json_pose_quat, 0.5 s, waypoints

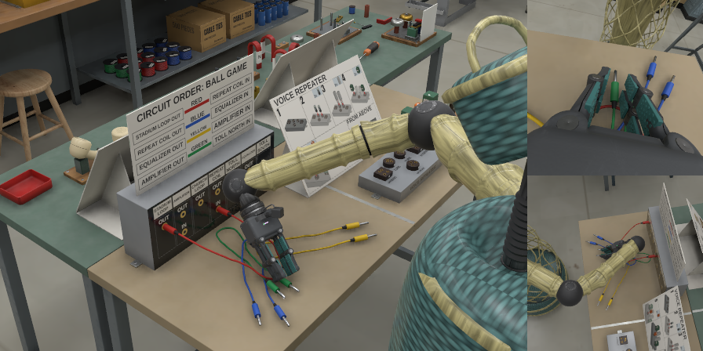R 651 -121 38, -77 5 -64, 6 100 1, 28. Camera -275 743 1139, 63 -55 -55, -66 -75 0
{"arm": {"position": [0.651, -0.121, 0.038], "rotation": [0.425, -0.027, -0.905, -0.017], "gripper": 0.028}}

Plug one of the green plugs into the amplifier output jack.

{"arm": {"position": [0.654, -0.120, 0.033], "rotation": [0.436, 0.042, -0.899, 0.017]}}
